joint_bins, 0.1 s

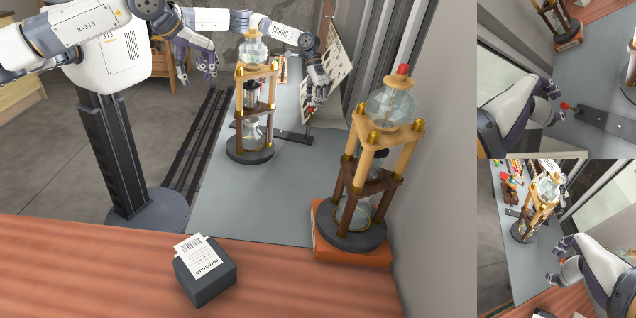R joints 107 42 -83 91 115 -72 -19, 550 -110 423, 0 0 -100, 33 94 0, 44, tips 15 17 124, 24 76 125, 7 77 125, -10 41 65, -21 39 59. L joints 85 52 -93 57 113 -52 -38, 690 396 186, 0 0 -100, -82 57 0, 33, tips 15 -23 125, 23 -71 126, 6 -71 125, -10 -40 66, -21 -39 60. Torso joints 721. Base. Camera 1019 -638 710, -43 66 -61, 84 55 0

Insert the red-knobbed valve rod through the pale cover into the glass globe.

128 128 128 128 128 128 128 118 128 128 128 128 128 128 128 128 128 128 128 128 128 128 128 126 128 128 127 128 129 127 87 128 128 128 128 128 128 128 128 128 128 128 128 128 128 128 128 128 128 128
